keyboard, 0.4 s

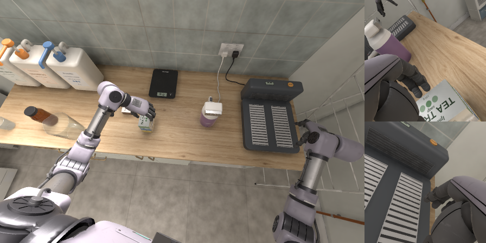R 552 677 195, 0 100 0, 36 0 93, 96, tips 15 -12 123, 26 105 124, 5 106 125, -16 106 122, -40 102 103. L -196 705 297, 1 100 0, -99 0 16, 57, tips 16 -9 124, 24 -82 125, 5 -81 125, -14 -80 122, -34 -77 109. Base. Camera 817, 0 93 36, 100 0 0

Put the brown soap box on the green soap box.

L> a65 r6 w55 z23 thumb 0 12 0 index 1 -13 0 middle 0 -15 0 ring -1 -16 0 little -4 -16 -2
